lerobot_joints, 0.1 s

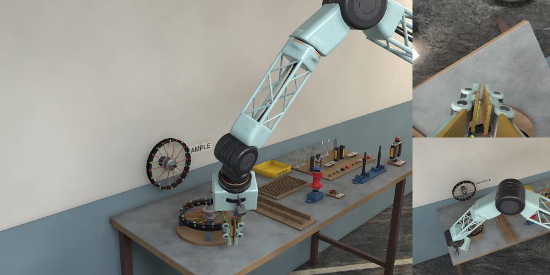R joints -21 59 87 -32 45 -54, 866 185 87, 4 -38 -92, 99 16 -2, 5. Torso joints 260. Base. Camera 802 1319 733, 12 -95 -28, -99 -12 0
{"j1.pos": -20.8, "j2.pos": 58.9, "j3.pos": 87.0, "j4.pos": -31.6, "j5.pos": 44.5, "j6.pos": -53.8, "grip.pos": 3, "t1.pos": 259.7, "forward.pos": 0.0, "left.pos": 0.0, "turn_left.pos": 0.0}

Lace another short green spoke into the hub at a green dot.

{"j1.pos": -20.4, "j2.pos": 59.7, "j3.pos": 84.4, "j4.pos": -31.7, "j5.pos": 43.0, "j6.pos": -58.2, "grip.pos": 0, "t1.pos": 259.6, "forward.pos": 0.1, "left.pos": 0.0, "turn_left.pos": 0.0}
